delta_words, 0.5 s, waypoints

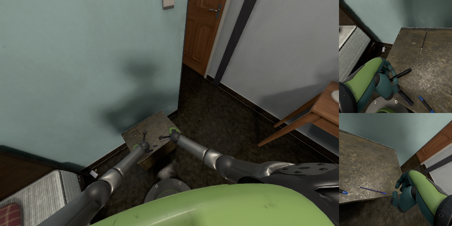R 13 882 402, -5 100 0, -8 0 100, 1, tips 18 35 105, 18 59 106, 7 43 73, -10 40 65, -22 39 59. L -216 915 303, 24 96 17, 97 -23 -8, 0, tips 18 -36 106, 19 -57 107, 6 -44 64, -10 -42 57, -22 -41 52. Camera 949, 0 81 59, 100 0 0

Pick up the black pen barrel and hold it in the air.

R left 28 down 31 near 4 ccw 11 tipright 2 open 2t500498501i500501501m500500502r500500502l500500501 L right 34 up 52 away 7 tipaway 10 cw 19 tipright 17 open 1t501490495i502510495m500500500r500499498l500499500
